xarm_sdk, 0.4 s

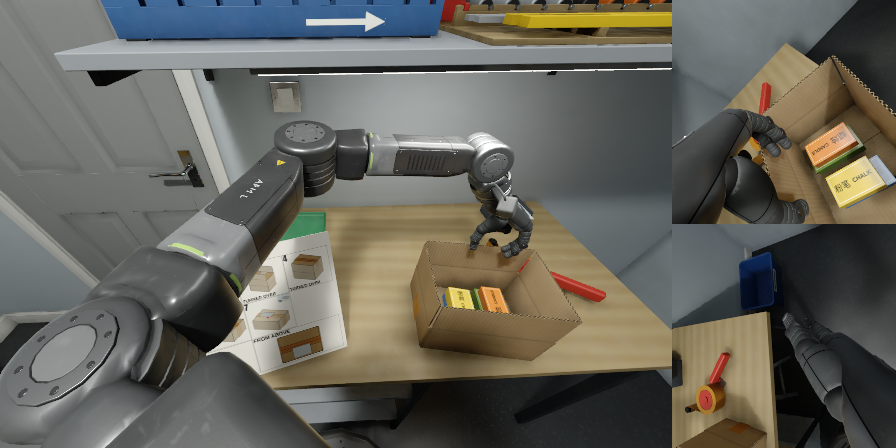R 481 -528 323, 42 82 -38, 42 -55 -72, 30, tips 55 104 74, 27 144 97, 4 153 102, -18 145 97, -40 122 85. L 562 -2 240, -4 7 -100, -49 87 8, 56, tips 14 -11 124, 24 -82 126, 6 -82 126, -10 -40 66, -21 -39 60. Base. Head 37 42. Camera 61 46 654, 59 44 -68, 60 -80 0
right.set_servo_cartesian([480.6, -527.6, 323.2, -117.7, -35.2, -10.0])
right.set_gripper_position(263)
right.move_thumb(55.4, 103.8, 74.2)
right.move_index(26.8, 143.8, 96.8)
right.move_middle(4.2, 153.4, 102.3)
right.move_ring(-17.6, 144.8, 97.4)
right.move_little(-39.8, 122.4, 84.9)
left.set_servo_cartesian([561.8, -1.9, 240.1, 175.3, 0.2, -150.7])
left.set_gripper_position(495)
left.move_thumb(14.5, -11.2, 124.5)
left.move_index(23.7, -82.3, 125.6)
left.move_middle(6.1, -82.1, 125.6)
left.move_ring(-10.1, -40.2, 65.8)
left.move_little(-21.4, -38.9, 59.8)
base.move(0.0, 0.0, 0.0)
head.move(36.7, 42.4)

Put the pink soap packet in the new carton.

right.set_servo_cartesian([480.4, -528.3, 323.2, -117.8, -35.2, -10.0])
right.set_gripper_position(261)
right.move_thumb(55.8, 104.2, 74.0)
right.move_index(26.8, 143.7, 96.9)
right.move_ring(-17.5, 144.1, 97.7)
right.move_little(-39.8, 121.7, 85.5)
left.set_servo_cartesian([547.5, 106.1, 239.5, 174.9, -0.8, -150.9])
left.set_gripper_position(496)
left.move_thumb(14.5, -11.3, 124.5)
left.move_index(23.7, -82.9, 125.6)
left.move_middle(6.0, -81.3, 125.7)
left.move_ring(-10.1, -40.0, 65.6)
left.move_little(-21.1, -38.9, 59.8)
base.move(0.1, -0.1, 0.0)
head.move(36.6, 42.3)
